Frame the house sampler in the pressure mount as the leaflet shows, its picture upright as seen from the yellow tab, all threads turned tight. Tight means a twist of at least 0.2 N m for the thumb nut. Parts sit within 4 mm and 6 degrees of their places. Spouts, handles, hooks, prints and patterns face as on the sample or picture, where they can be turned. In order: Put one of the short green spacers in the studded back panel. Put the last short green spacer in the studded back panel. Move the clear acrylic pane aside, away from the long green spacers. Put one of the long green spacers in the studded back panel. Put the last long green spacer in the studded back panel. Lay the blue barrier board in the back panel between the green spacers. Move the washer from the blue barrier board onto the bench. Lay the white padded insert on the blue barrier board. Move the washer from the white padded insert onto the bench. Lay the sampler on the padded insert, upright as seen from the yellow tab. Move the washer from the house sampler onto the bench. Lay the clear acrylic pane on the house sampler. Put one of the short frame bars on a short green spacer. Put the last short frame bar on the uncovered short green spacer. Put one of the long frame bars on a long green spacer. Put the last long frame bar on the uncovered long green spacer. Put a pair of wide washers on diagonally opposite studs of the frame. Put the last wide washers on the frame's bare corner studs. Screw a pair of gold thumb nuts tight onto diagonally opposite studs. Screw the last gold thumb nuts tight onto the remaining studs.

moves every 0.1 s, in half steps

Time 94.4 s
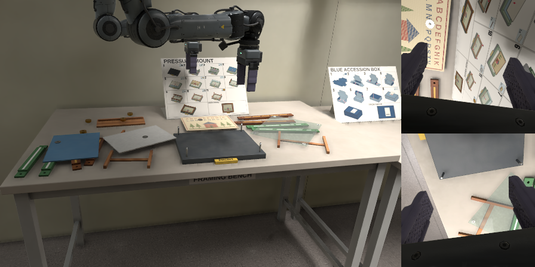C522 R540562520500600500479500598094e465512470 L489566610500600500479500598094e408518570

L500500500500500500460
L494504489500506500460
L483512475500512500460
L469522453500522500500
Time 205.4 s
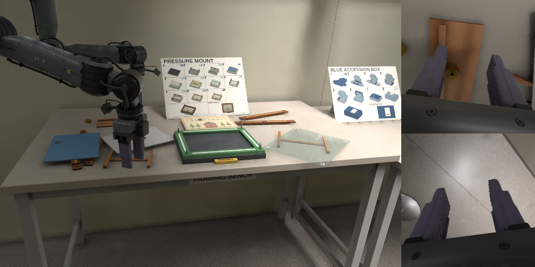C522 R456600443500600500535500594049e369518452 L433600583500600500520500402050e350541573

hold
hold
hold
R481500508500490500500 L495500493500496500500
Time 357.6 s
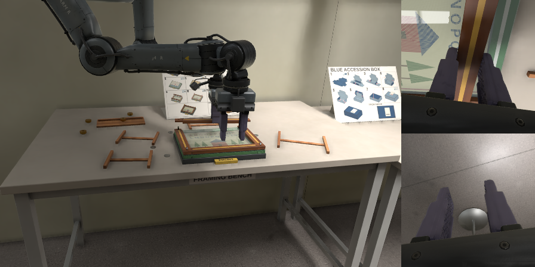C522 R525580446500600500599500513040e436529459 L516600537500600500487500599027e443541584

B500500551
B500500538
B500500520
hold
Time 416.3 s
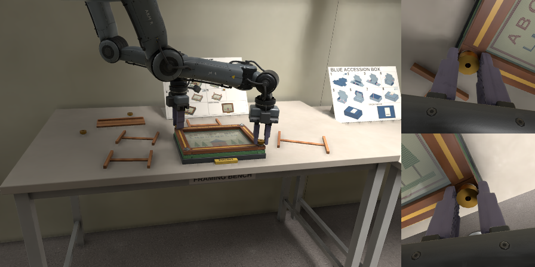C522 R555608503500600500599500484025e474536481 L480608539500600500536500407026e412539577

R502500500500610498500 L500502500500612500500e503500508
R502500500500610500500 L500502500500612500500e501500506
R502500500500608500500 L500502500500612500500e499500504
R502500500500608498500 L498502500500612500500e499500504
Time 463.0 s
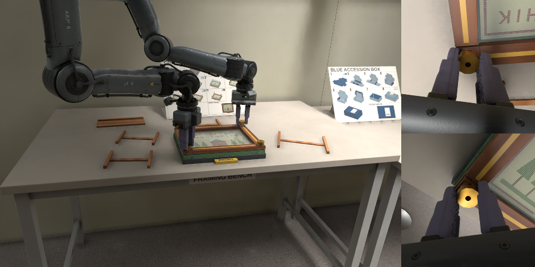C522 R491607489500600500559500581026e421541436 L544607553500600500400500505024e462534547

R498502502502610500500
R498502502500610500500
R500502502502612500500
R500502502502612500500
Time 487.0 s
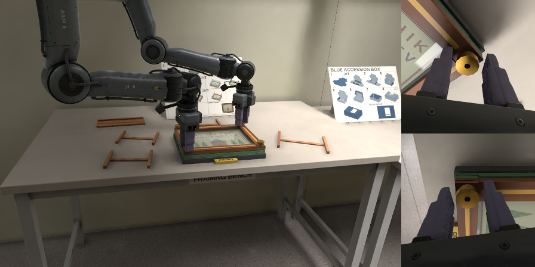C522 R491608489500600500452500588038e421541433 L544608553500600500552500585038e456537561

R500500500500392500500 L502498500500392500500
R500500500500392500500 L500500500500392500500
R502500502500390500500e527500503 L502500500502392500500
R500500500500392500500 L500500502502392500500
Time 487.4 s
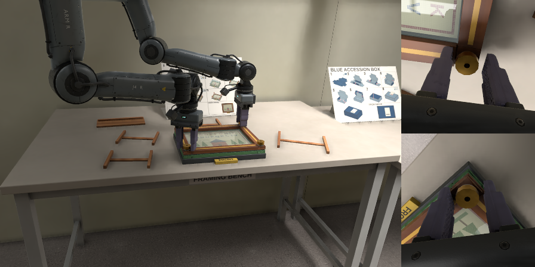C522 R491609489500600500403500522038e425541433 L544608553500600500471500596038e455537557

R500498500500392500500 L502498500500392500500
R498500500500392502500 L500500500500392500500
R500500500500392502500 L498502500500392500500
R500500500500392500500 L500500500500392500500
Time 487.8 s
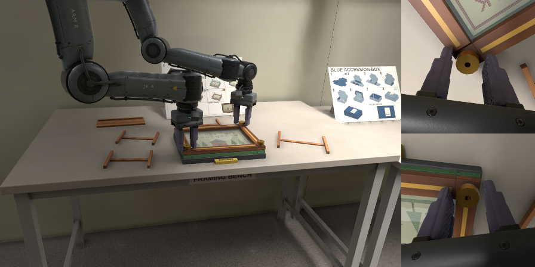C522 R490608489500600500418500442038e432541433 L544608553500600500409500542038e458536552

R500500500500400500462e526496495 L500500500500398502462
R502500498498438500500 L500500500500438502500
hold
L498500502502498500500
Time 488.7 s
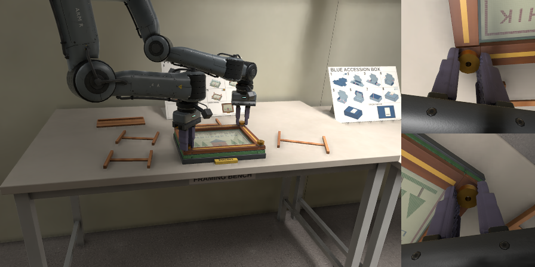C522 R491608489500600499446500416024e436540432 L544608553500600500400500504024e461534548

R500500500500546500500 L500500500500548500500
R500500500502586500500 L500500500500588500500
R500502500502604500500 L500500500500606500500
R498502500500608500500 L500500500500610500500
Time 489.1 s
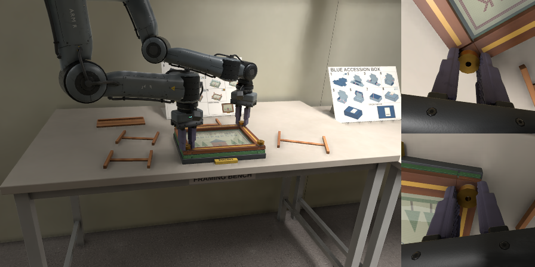C522 R491608489500600500410500456024e430541433 L544608553500600500418500557024e458536552

R498502500500610500500 L498500500500610500500
R498502500502608500500 L498500500500610500500
R498502500502608500500 L498500500500612500500
R500502500500608500500 L498500500500612500500
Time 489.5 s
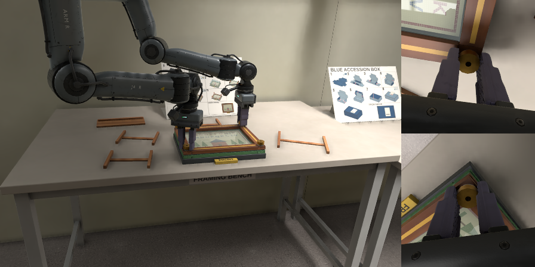C522 R491608489500600500407500537024e424541433 L545608553500600500489500599024e456537557

R500502500500610500500 L498502502500610500500
R498502500500610500500 L498502502500610500500
R498502500500608500500 L498502502500610500500
R498502500500608500500 L498502502502610500500
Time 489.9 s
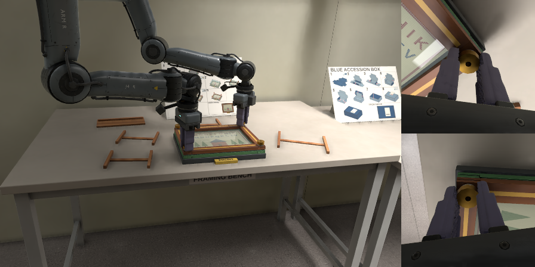C522 R491609489500600500465500594024e421541433 L545608553500600500567500574024e456537561

R498502500500606500500 L499502504502610500500
R498502500500606500500 L499502504500610500500
R498502500500606500500 L499502504500610500500
R498502500500606500500 L501502504502610500500e521492525
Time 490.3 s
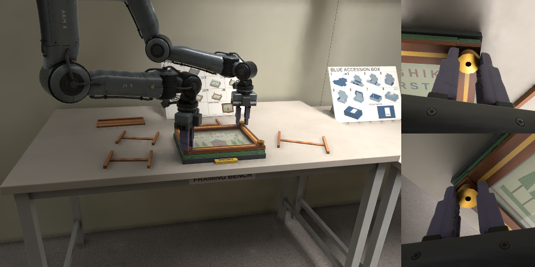C522 R491609489500600500546500589024e420541435 L544608552500600499600500499024e460535566

R498502500500606500500 L501502504502610500500
R498502500500608500500 L501502504500610498500
R498502500500608500500 L503502504500612498500
R498502500500606500500 L503502504502610498500
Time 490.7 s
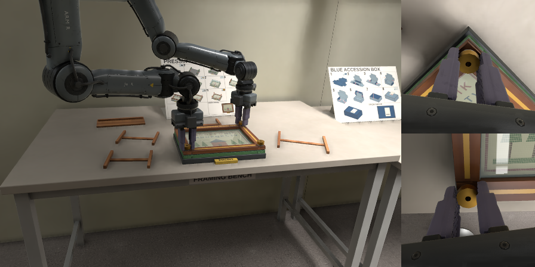C522 R491609489500600500596500527024e421541438 L544608553500600499566500425024e466532572

R500502500500608500500 L503502504502610498500
R500502500500610500500 L503502504500610500500e531474535
R500502500500610500500 L502502502500610500500
R498500500500600500500 L502502502500610498500
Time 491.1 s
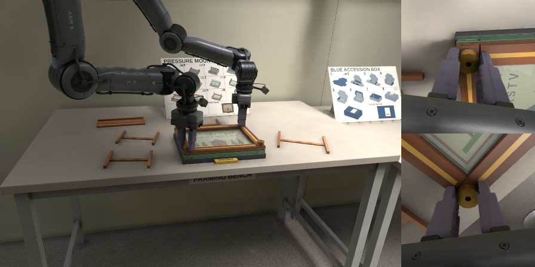C522 R491609489500600501585500447025e421541445 L544608553499600500487500401024e473527580

R498500502498560500500 L502502502500610498500
R500500502498522500500 L502502502500602500500e522478520
L502502500500564500500
hold
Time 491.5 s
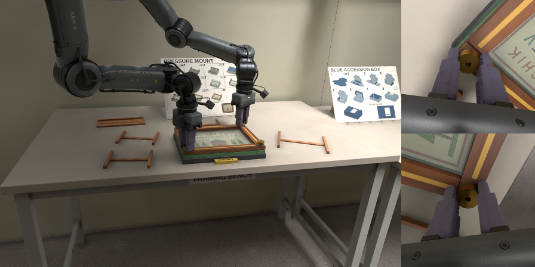C522 R491609489500600500567499426025e422540448 L544608553500600500427500432024e478522584

L502502500500504500500
hold
hold
hold
R500500500500528500500e498500509 L502502500500500500514
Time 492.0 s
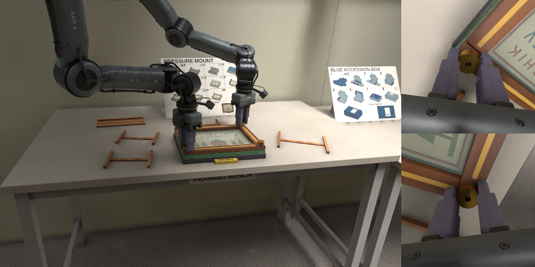C522 R491609489500600500567499426025e423540448 L544608553500600500426500433024e478522584

R498500500500552500500e499498514 L502502500500492500500
R498500500500540500500 L502502500500452500500
R500500502 L502500500500410498500
L500500498500394498500e473526476
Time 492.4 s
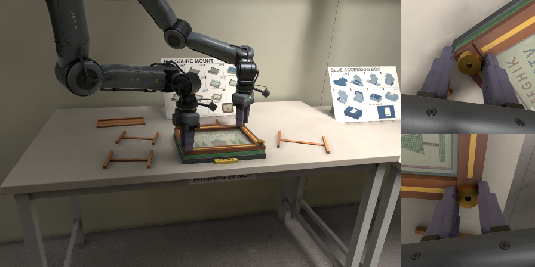C522 R490609489500600499546499411026e422540450 L544608553500600500454500411038e476524583

L500500500500392500500
L500500500500392500500
L500500500500392500500e465528466
L500500500500390500500
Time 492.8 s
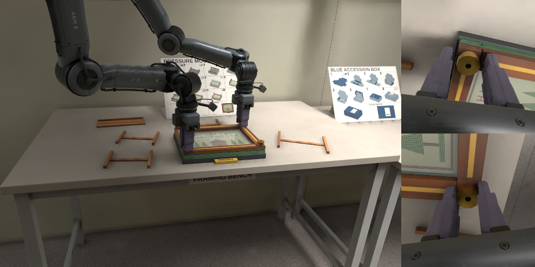C522 R490609489500600499546499411026e423540450 L544608553500600499536499407038e469530576

L498500500500390500500
L500500502502392500500
L500502502502392500500
L500500502500392500500
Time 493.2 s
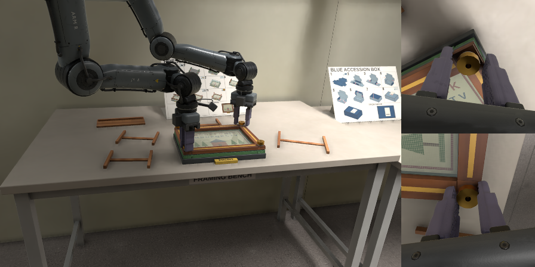C522 R490609489500600499546499411026e423540450 L544609553500600500594500465038e462534569

L500500500500392500500
L500500500502392500500
L500500500502392500500
L500500500500392500500
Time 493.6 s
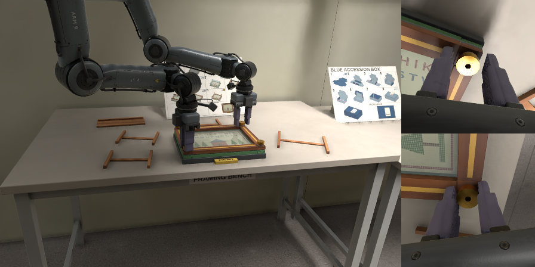C522 R490609489500600499546499411026e423540450 L544609553500600500588500547038e457537563

L502498502500392500500
L500500502502392500500
L500500500502392500500
L500500500500392500500
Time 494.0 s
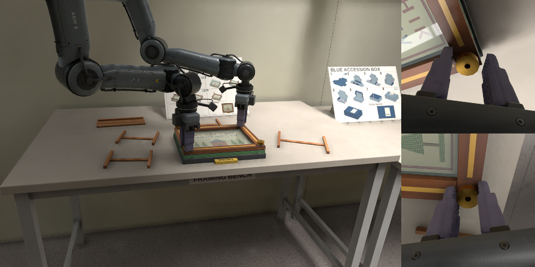C522 R490609489500600499546499411026e423540450 L544609553500600500523500597038e455537559

L502500502500392500500
L502500502502392500500
L500500500502392500500
L498500500500392500500
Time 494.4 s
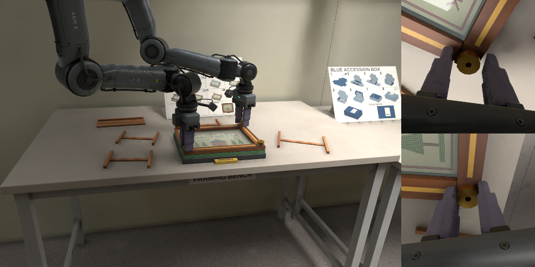C522 R490609489500600499546499411026e423540450 L544609553500600500443500582038e457537555

L500500502500392500500
L502500502502392500500e524486467
L500500502502400500462
L498500500500438500500
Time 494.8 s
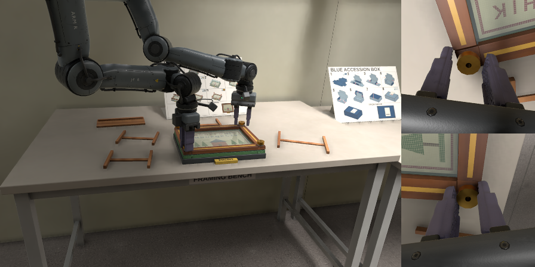C522 R490609489500600499546499411026e422540450 L544609553500600500401500514038e461534548

hold
L500500502
hold
hold
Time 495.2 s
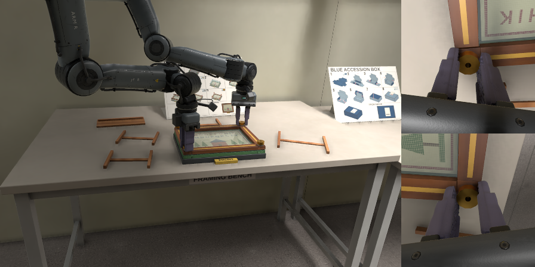C522 R490609489500600499546499411026e423540450 L544609553500600500400500505025e462534547

hold
hold
L500500500500508500500
L500500500500546500500
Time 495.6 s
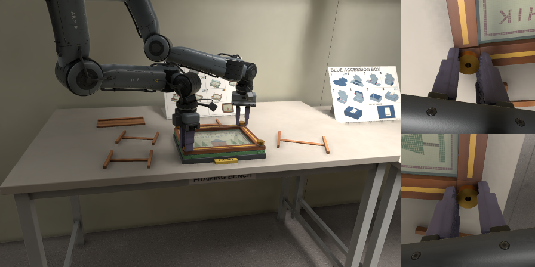C522 R490609489500600499546499411026e423540450 L544609553500600500401500512024e461534547

L500500502500586500500
L500500502500604500500
L500500502500608500500
L500500502502608500500
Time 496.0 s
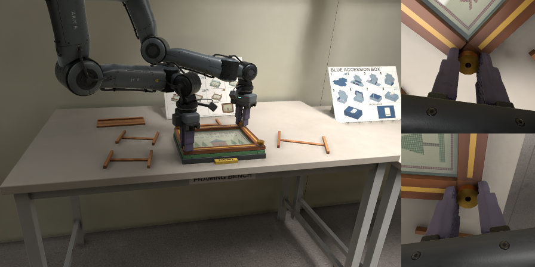C522 R490609489500600499546499411026e423540450 L544609553500600500439500579024e457536553

L500500502502608500500
L500500502502608500500
L500500502502608500500
L498500502502610500500
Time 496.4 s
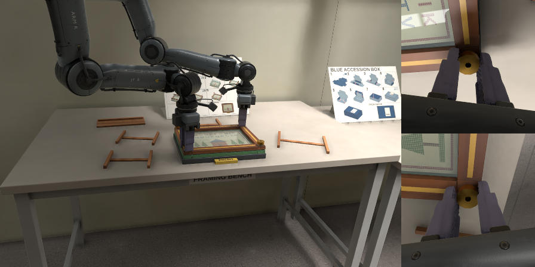C522 R490609489500600499546499411026e423540450 L544609553500600500517500599024e456537558

L498500502502610500500
L498500502502608500500
L500500502500608500500
L500500502500608500500
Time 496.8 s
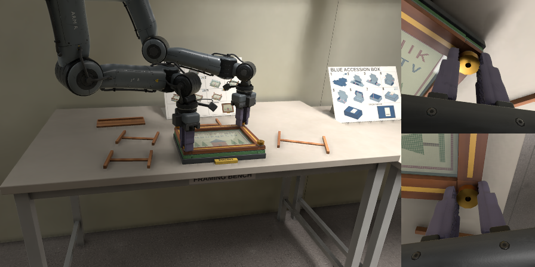C522 R490609489500600499546499411026e423540450 L544609553500600500578500562024e457537562

L500500502502608500500
L500500502502608500500
L500500502500608500500
L500500502500608500500
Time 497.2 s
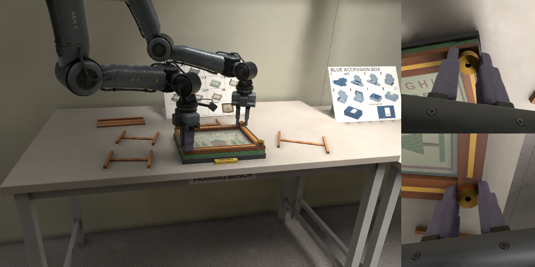C522 R490609489500600499546499411026e423540450 L544609553500600500597500475024e461535567

L500500502500610498500
L500500502500610498500
L500500502500610500500e532480533
L500500502500612500500
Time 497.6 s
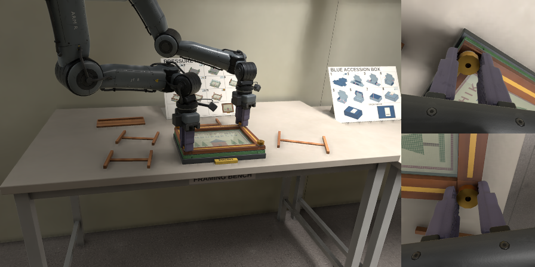C522 R490609489500600499546499411026e423540450 L544609553500600500547500412027e467531574

L500500502500610500500
L500500502500608500500e532476531
L500500502500600500500
L498500502500562502500
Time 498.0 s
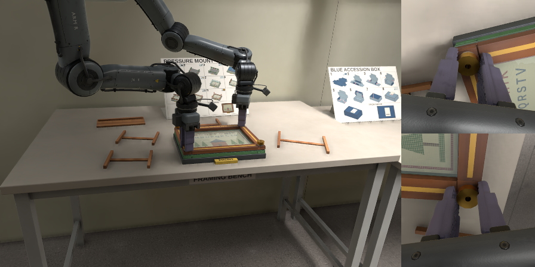C522 R490609489500600499546499411026e423540450 L544609553500600500473500404027e474526581

L498498502500522502500
hold
hold
R500500500502530500500e498498498 L500498502500528500500
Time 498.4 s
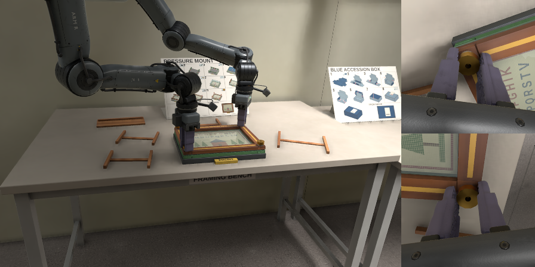C522 R491609489500600500543500410026e423540450 L544609553500600500465500406026e475525582

R500500500502554500500e498498498 L500498502500552500500
R500500500500538500500 L502498502500536500500
R500500502
R500500502500502500500
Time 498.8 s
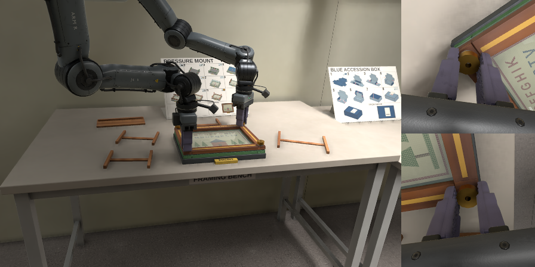C522 R490609489500600500521500402024e422540450 L544609553499600500446499416024e477523583

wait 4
R501500504
hold
hold
R501500504500498500516 L502498500500502498516
hold
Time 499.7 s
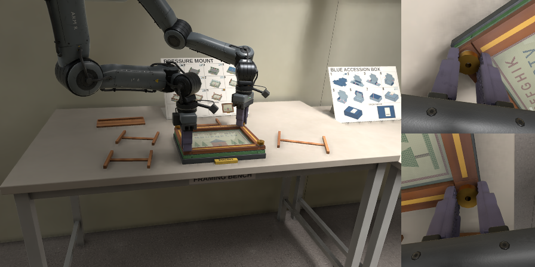C522 R490609489500600500521500402024e423540450 L544609553500600500446500416024e477523584

hold
hold
R500500498500500500500
R500500498 L498502500
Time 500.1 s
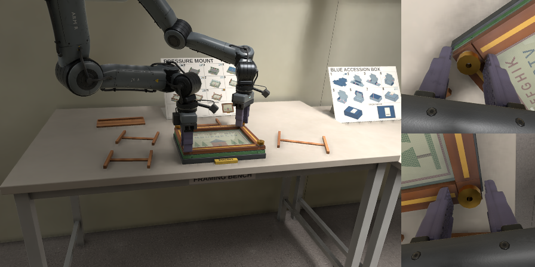C522 R490609489500600500521500402040e423540450 L544609553500600500445500416040e477523584

hold
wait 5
R500500498
hold
hold
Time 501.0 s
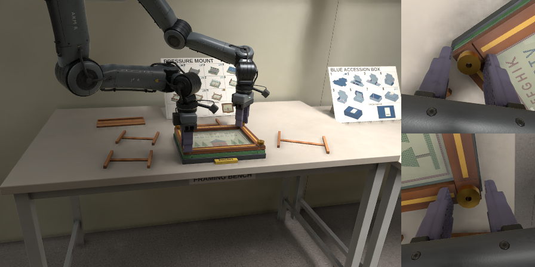C522 R490609489500600500521500402040e422540450 L544609553500600500445500416040e477523584

hold
R500500500500472500495
R500500500500442500500
R500500500500432500500
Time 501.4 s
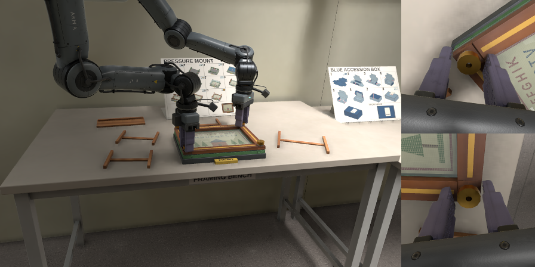C522 R490609489500600500548500412035e423541447 L544609553500600500445500416040e477523584

R500500500500438500464
R500500500500462500500
hold
R498500502500498500500
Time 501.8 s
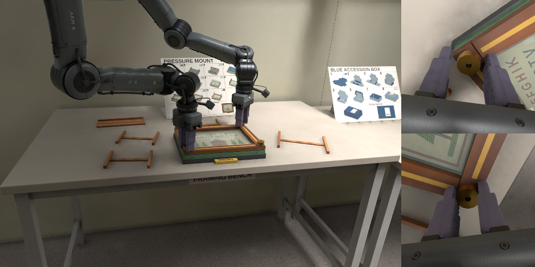C522 R490609489500600499567499426025e423541444 L544609553500600500445500416040e477523584

R498500502500504500500
R498500502502536500500e498498509
R498500502502570500500
R498500500500584500500
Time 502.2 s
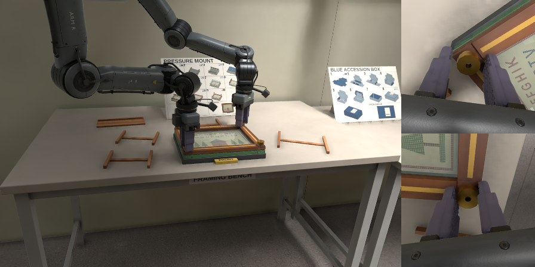C522 R490609489501600500539500408027e422541446 L544609553500600500445500416040e477523584

R498500502500580502500
R500500502500550502500
hold
R498500500
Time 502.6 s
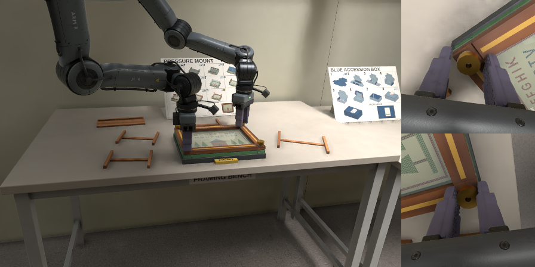C522 R491609489500600500510500401024e422540452 L544609553500600500445500416040e477523584

hold
R498500500500502500516
hold
hold
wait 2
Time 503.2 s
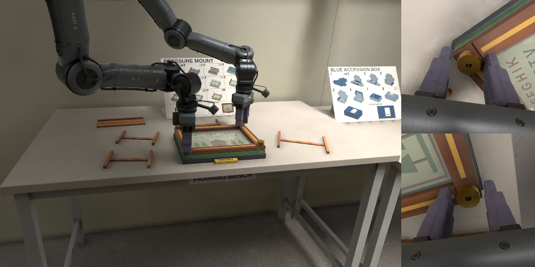C522 R490609489500600500510500400040e422540452 L544609553500600500445500416040e477523584

hold
hold
hold
R502476502e531506458 L500480500
R502454500500498500540e562508415 L500460500500498500540
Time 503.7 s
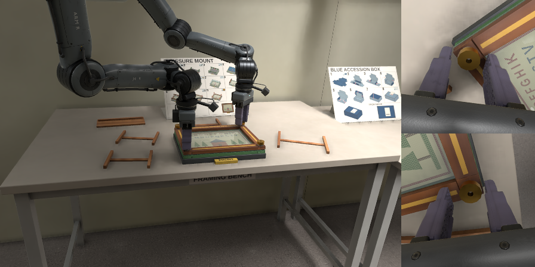C522 R490605490500600500510500400040e425541449 L544606553500600500446500416040e476523584

R506452489500488500540e565502409 L496454501500488500540
R503458483500478500540e546496420 L491456504500480500540e503492516
R498468480500472502540e519496438 L481464508500474500540e518470543
R502478477500466502540e494498458 L480474512500468502540e521460557
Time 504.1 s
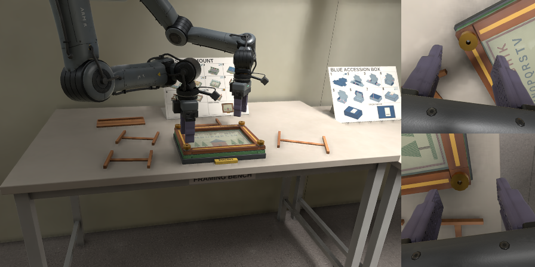C522 R491597486500600500527500404074e435540431 L541597554501600500460500408068e477521589

R506482477500464500527e489498472 L476484513500464502533e513464550
R504484477500464500500 L473486509500464502500e506470544
R504484477500462500500 L475484509500466502500e503474538
R505484475500462500500 L477484510500466500500e501476536
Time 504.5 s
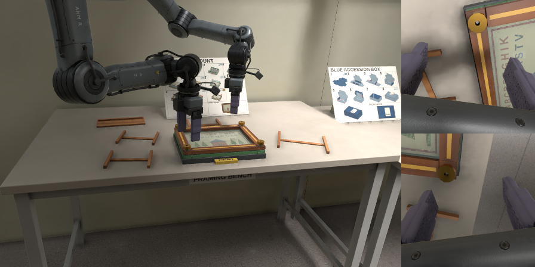C522 R492594481500600500551500414080e433540425 L536594556500600500483500401094e479514599

R505484475500464500500 L477484510500464500500e498478533
R506486477500464500500 L476484511498464502500e497480529
R506484477500464500500 L475486509498466502500e497480529
R504484477500464500500 L477486510500466500500e497480527
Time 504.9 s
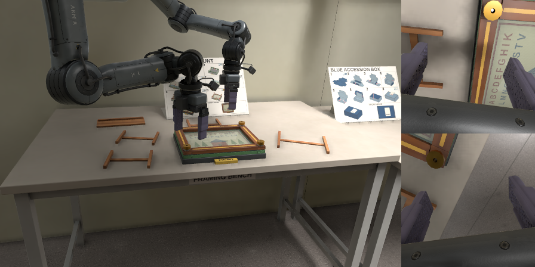C522 R494590475500600500575500434094e431539420 L530590558500600500514500401094e478509606

R504488479500470500500 L481486508500472500500e496484521
R503492485500478500500 L487490504500480500500e499488514
R502494491500488500500 L492494503500488500500e501492508
hold
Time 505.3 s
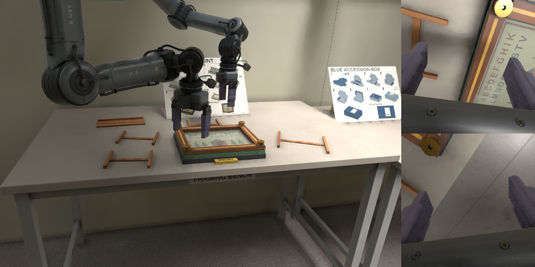C522 R494588472500600500584500446094e430539418 L528588559500600500527500404094e478506610

hold
hold
hold
hold
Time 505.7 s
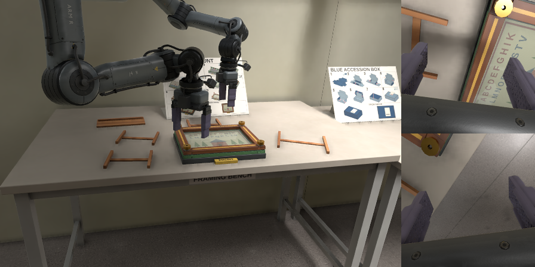C522 R494588472500600500584500445094e430539418 L528588559500600500527500404094e478506610

hold
hold
hold
hold
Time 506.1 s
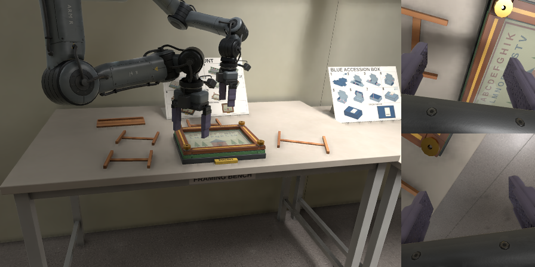C522 R494588472500600500584500445094e430539418 L528588559500600500527500404094e478506610

done
